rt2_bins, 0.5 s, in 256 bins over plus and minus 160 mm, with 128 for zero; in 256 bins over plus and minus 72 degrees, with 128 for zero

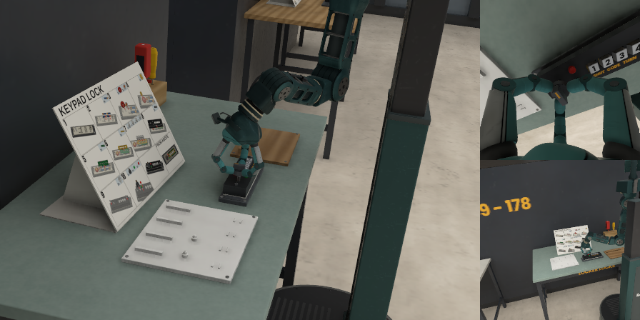R 273 310 61, 0 0 -100, -86 -51 1, 25, tips 0 -21 136, 18 10 135, -17 10 136. Base. Camera 1 1753 744, 17 -90 -40, -97 -22 9

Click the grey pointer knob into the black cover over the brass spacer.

0 127 128 116 126 128 128 238 128 128 128 128 128 128 128 128 128 128 128 128
